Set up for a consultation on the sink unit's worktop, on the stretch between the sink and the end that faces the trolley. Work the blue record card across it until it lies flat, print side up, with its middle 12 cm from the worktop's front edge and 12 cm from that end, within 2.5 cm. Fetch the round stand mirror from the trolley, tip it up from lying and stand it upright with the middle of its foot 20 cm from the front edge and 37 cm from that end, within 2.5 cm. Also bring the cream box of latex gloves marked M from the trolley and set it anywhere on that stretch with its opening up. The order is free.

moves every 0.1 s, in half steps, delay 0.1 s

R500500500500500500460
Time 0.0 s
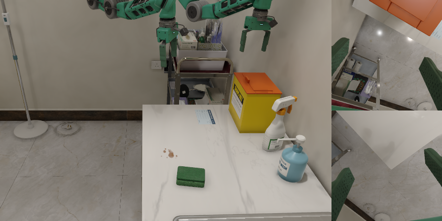C530 R507618554508600503461506408104e445580623 L602614585497600493405495470104e544587653

R510512500494506502460
R526528502486516506460
R542546504476524508500
R550552502470528506500
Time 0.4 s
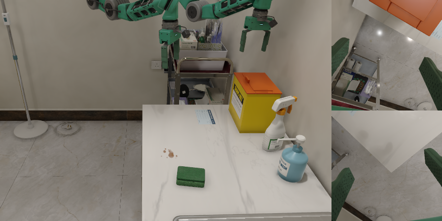C530 R511623554504600494453497412102e446583625 L602614585497600493405495470104e544587653

R552556502468530502460
R552554502468528498460
R552550502470526494460
R548544502472522490460
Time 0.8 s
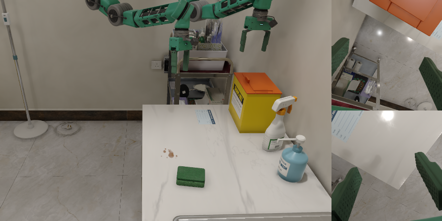C530 R522634555501596473437479425068e448591629 L602614585497600493405495470104e544587653

R550544502474520484462
R552546504474520480500
R554548504474518476500
R558550506476518472500
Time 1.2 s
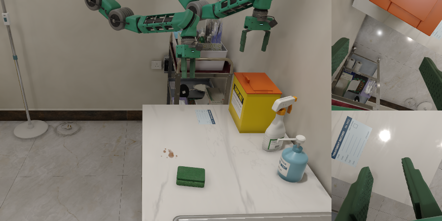C530 R531641555505590458426475437037e448595632 L602614585497600493405495470104e544587653

R556548506478514470500
R554544506482512468500
R554542506484510466500
R554544506488508464500
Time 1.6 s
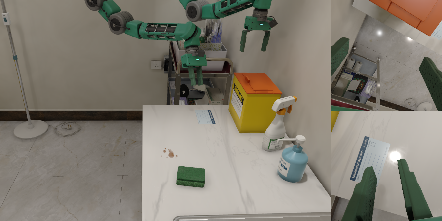C530 R543652556520580443415484449030e447602637 L602614585497600493405495470104e544587653

R550552502490506466500
R544562496494504472500
R534574490496502480500
R524578484
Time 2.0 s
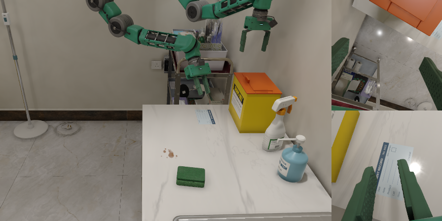C530 R552663556532572438412498452030e448606637 L602614585497600493405495470104e544587653

R514574482498500496500
R508564482500500498500
R504544488
hold
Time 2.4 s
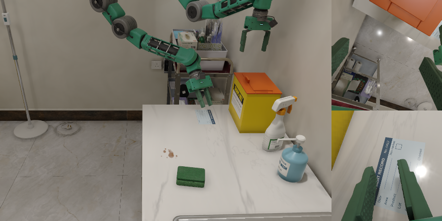C530 R554676553534571438412500452030e452606634 L602614585497600493405495470104e544587653

hold
hold
R500500500
R498510500
R494526500
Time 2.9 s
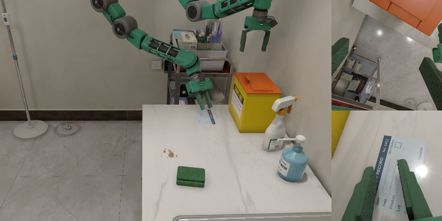C530 R554677553534571438412500452030e452606634 L602614585497600493405495470104e544587653

R490540500
R490542502
R494534502
R496524502
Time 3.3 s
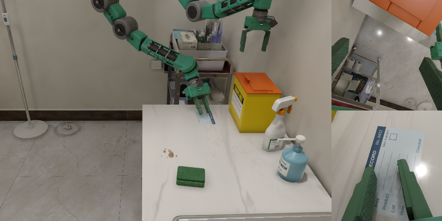C530 R553684553534571438412500452030e453607634 L602614585497600493405495470104e544587653

R498520500
hold
R482520500
R462520498
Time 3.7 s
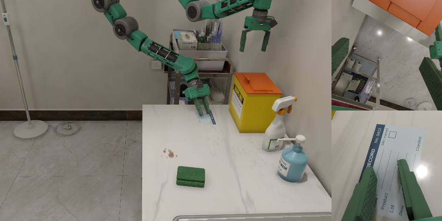C530 R553684553534570437412500452030e453607633 L602614585497600493405495470104e544587653

R440520494
R424520493
R420520495
R420522497
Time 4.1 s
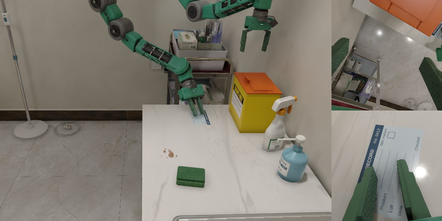C530 R544684551535570437412500452029e446609636 L603614585497600493405495470104e544587653

R420522497
R420522497
R420522499
R420522501
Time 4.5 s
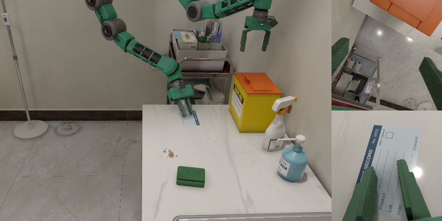C530 R530684549535569437413500452029e434611641 L602614585497600493405495470104e544587653

R420522501
R420524501
R424524503
R430524505
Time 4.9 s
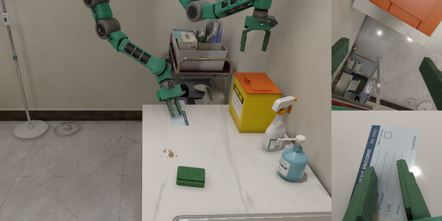C530 R519684548535569437412500452029e428611645 L603614585497600493405495470104e544587653

R448524506
R466524506
hold
R484524508
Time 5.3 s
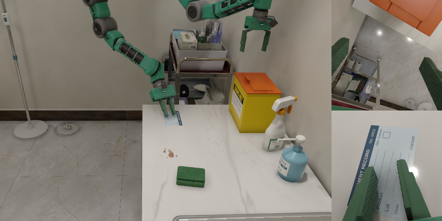C530 R513684547535569437412501452029e424611649 L603614585497600493405495470104e544587653

hold
R486516508 L498502502502502498460
R492490504502500502500 L502504504506510490460
R496456498500500500531 L508508504510520482460e498512500
R484416492498504498500 L514512506516532472500e496518504
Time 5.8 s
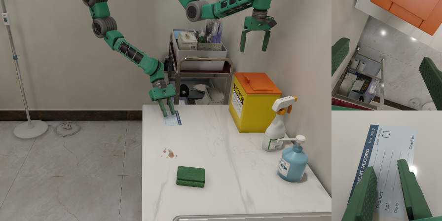C530 R511682548535570437412500452030e423611650 L603615586502600496403501476097e544588654

R464394486498508498500 L520510502520540464463
R428406489500514500500 L520510502522542462500
R406422485502518502500 L520508500522542462500
R396430483502520502500 L520502498518538466500
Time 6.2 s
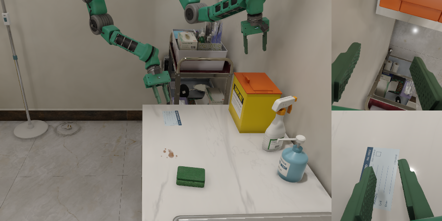C530 R502665546531569435410501457035e419609654 L607617586524597505403524501066e542590655

R394428481500522500500 L520496496516534468500
R394432483500522500500 L518494494514532470500
R394432481500522500500 L518492490514532468500
R392432481500522502500 L518486484516536466500
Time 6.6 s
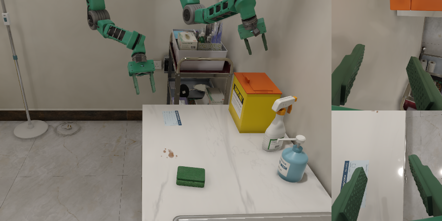C530 R482651542522569431404501471060e414605662 L610616585546588507414543528060e540592659

R392432483500522502500 L516486480516538464500
R392432483500522502500e502488518 L514486482514536468500e494522524
R390430483500522502500 L510486482512532472500
R392430483502522500500 L510482478512532470500
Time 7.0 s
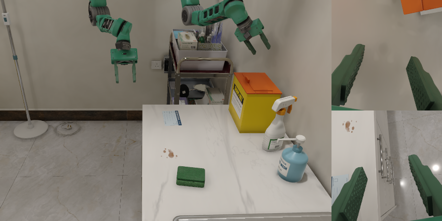C530 R458636539510570429401500486060e415602670 L614613581568574500438557554060e538597664

R392428481502522500500 L508480472514536466500
R392432483500522502500 L502482470514538464500
R396434485500522502500 L498484470514538466500
R408442487500518502500 L494486472512534470500
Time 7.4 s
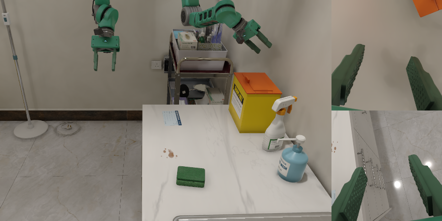C530 R437622536500570429400501501060e420600671 L614609575581557487468562571060e537598671

R428452489500514500500 L492486472510532472500
R458474492 L488486466510536468500
R484492498500504502500 L482488464514540464500
L476490466514538466500
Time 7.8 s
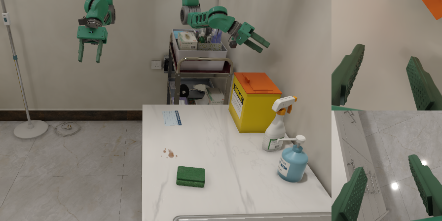C530 R427616534495570429400500507060e422599669 L612606569587540471500559580060e537598678

L474492470512532470500
L472496470510532470500
L466500468512536468500
L458502468512538466500
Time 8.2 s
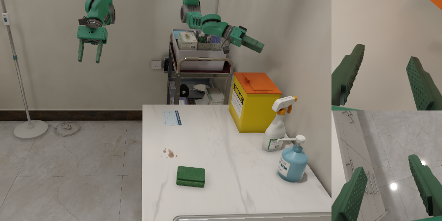C530 R427616534495570429400500507060e422599669 L606605563585525453531549581060e537597685

L452502470512538466500
L452508474512536470500
L454508478512532472500
L446508480512534470500
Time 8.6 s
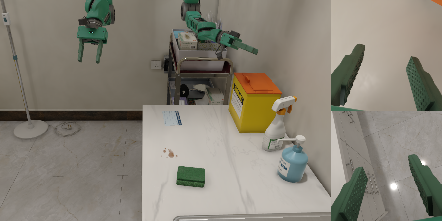C530 R427616534495570429400500507060e422599669 L597606558575512435559533574060e537596692

L434506479514540466500
L424510483516544462500
L424508485516544462500
L434506489514536470500
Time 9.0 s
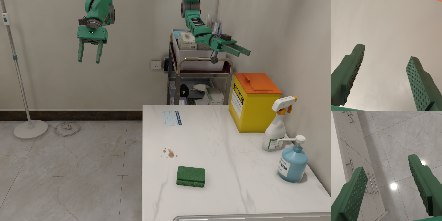C530 R427616534495570429400500507060e422599669 L583608554556503417582509556060e537594700

L452504492510526478500
L474502496506514488500
hold
hold
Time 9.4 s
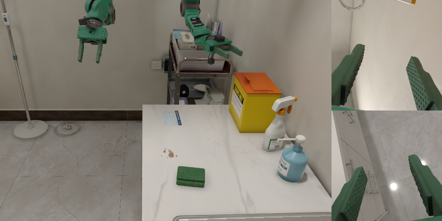C530 R427616534495570429400500507060e422599669 L576608553546502411589497546060e537593702

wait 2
L500500500
L496498498500502496500
L486496492502508490500
L472494486506516482500
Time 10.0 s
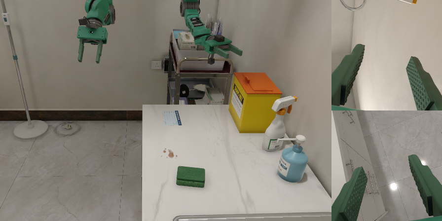C530 R427616534495570429400500507060e422599669 L576608553545502411589496545060e537594702

L458492482508522472500
L442494478512530460500
L428500477516536450500
L418512479520542444500
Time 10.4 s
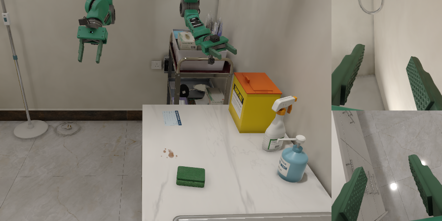C530 R427616534495570429400500507060e422599669 L564607548527500404591469526060e536594703

L410528485523546438500
L406544493525548432500
L408560505529550430500
L416576517531552428500
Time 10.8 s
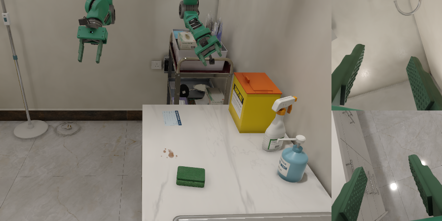C530 R427616534495570429400500507060e422599669 L549613547501509400575434495060e535597703

L430588529533552430500
L446596538535550432500
L464598546535546438500
L480594552534540442500
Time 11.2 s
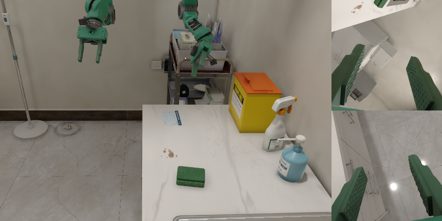C530 R427616534495570429400500507060e422599669 L536633554478540411523414455060e533598703

Re500498500 L492584552532536450500e496508500
L500570550530530458500e496508498
Re500496500 L506556542524524466500e496510498
L508538532518518476500
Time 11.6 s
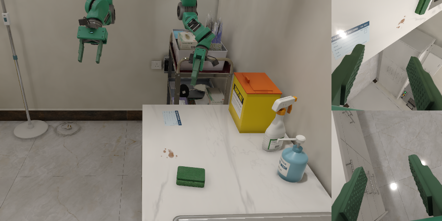C530 R427616534495570429400500507060e422599669 L535647563476561425489421439060e533599703

L506524520512510486500
hold
L500504502
L500500500
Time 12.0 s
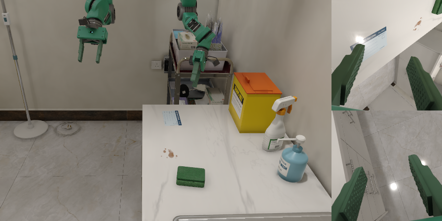C530 R427616534495570429400500507060e422599669 L536651566477568431479427435060e533599702

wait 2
E495500
E476499
E447497
E414496
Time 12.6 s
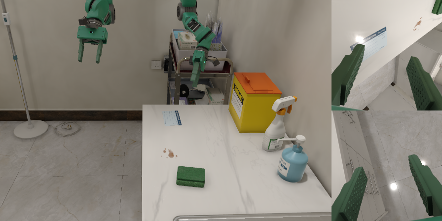C530 R427616534495570429400500507060e422599669 L536651566477568431479427435060e533599702

E384495
E362494
E349493
E348493
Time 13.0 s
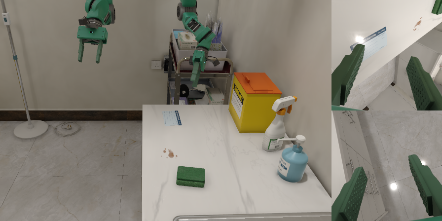C530 R427616534495570429400500507060e422599669 L536651566477568431479427435060e533599702

E358493
E378494
E407495
E441497
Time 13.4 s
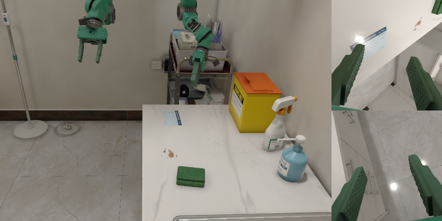C530 R427616534495570429400500507060e422599669 L536651566477568431479427435060e533599702

hold
hold
hold
hold
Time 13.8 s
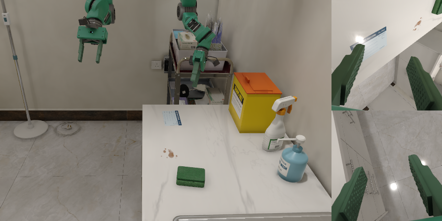C530 R427616534495570429400500507060e422599669 L536651566477568431479427435060e533599702

hold
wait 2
B497500502
B492499507
B484499514
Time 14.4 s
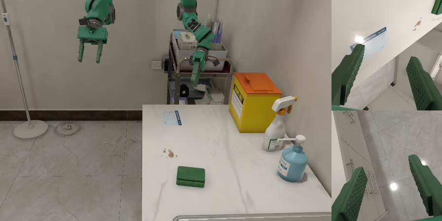C530 R427615534495570429400500507060e422599669 L536651567477568430479427435060e533599703

B477498520
B470497525
B464497530
B457496536
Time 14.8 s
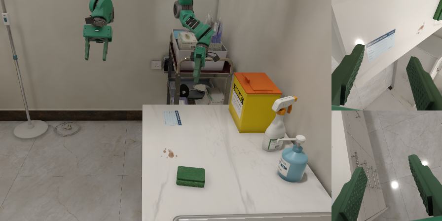C530 R433616542499570429400500500060e420599675 L540651581482568429483427434060e528599715

B452495541
B447494545
B442493549
B439493552
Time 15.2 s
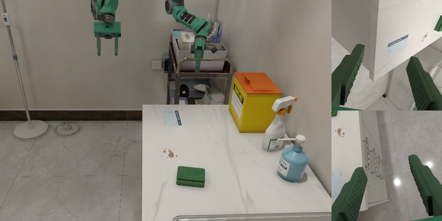C530 R444616558509570429401500488060e414599688 L544651611491568428492427432060e516599740

B435492556
B431492559
B430492559
B429491560
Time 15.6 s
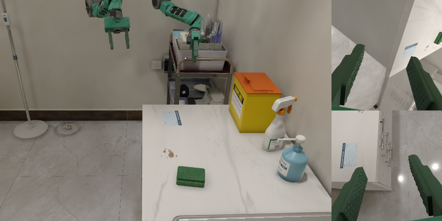C530 R454616581520570432404500471060e403599703 L544651650503568427504427432060e495599772

B429491561
L498500499 B429491561
R500500500501500499500 B430491560
B430491559
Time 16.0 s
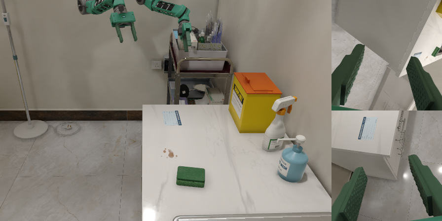C530 R462616611534570438412500452060e384599721 L536651697518568429518427434060e458599809

B433492557
B437493554
B441493551
B445494547
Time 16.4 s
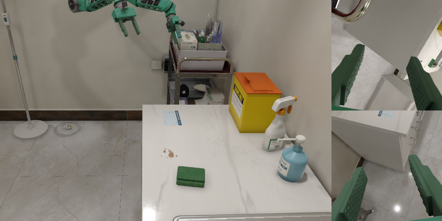C530 R463616635544571445421500438060e368599731 L521651733530568433528427438060e426599831

B449495543
B454495539
B460496534
B467497529
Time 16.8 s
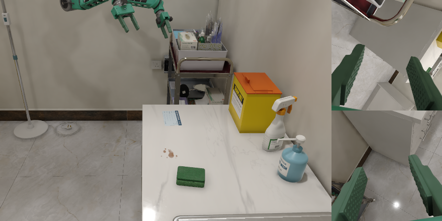C530 R461616651550571450429500430060e358599736 L509651755537568437535427441060e407599841

B473498523
B480498517
B487499511
B494500505
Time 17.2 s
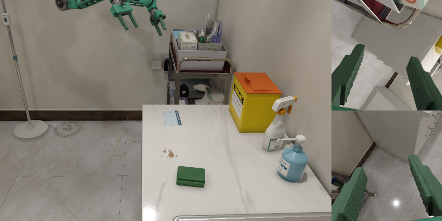C530 R459616661553571453433500425060e350599739 L500651767541568440539427444060e391599847

hold
hold
hold
hold
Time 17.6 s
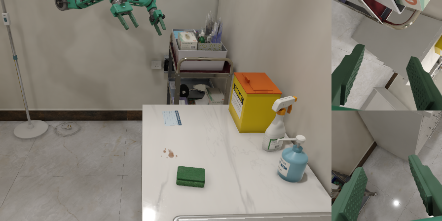C530 R460616661553571453434500425060e349599739 L500651768541568440539427444060e389599848

hold
R500502500 L500502500
R500508500e500508500 L500508500e500508500
R500516500e500516500 L500516500e500516500
R500524500e500526500 L500524500e500526500
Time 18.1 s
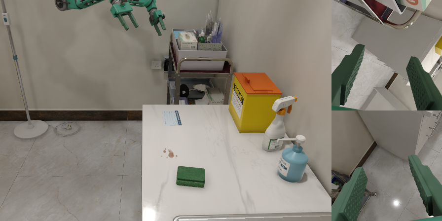C530 R460617661553571453434500425060e349599739 L500652768541568440539427444060e389599847

R500530500e500532500 L500530500e500532500
R500536500e500538500 L500536500e500538500
R500542500e500542500 L500542500e500542500
R500550500e498544501 L500548500e500544500
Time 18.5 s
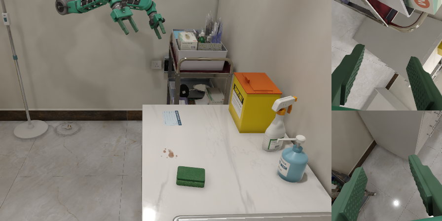C530 R460623661553571453434500425060e349605739 L500658768541568440539427444060e389605848

R500556500e496546501 L500556500e502546499
R500554500e498546501 L500554500e500546500
R500546500e500546500 L500546500e500546500
R500546500e500546500 L500546500e500546500
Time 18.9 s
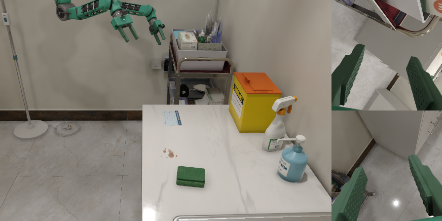C530 R460634661553571453434500425060e349614739 L500669768541568440539427444060e389614847

R500546500e500546500 L500546500e500546500
R500546500e500546500 L500546500e500546500
R500544500e500546500 L500544500e500546500
R500546500e500546500 L500546500e500546500
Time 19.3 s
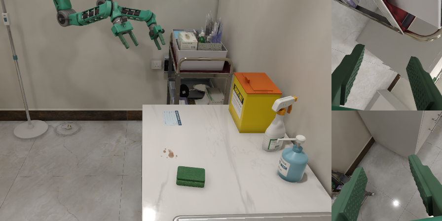C530 R460644661553571453434500425060e349626739 L500679768541568440539427444060e389626847

R500546500e500546500 L500546500e500546500
R500544500e500546500 L500544500e500546500
R500544500e500546500 L500546500e500546500
R500544500e500546500 L500546500e500546500
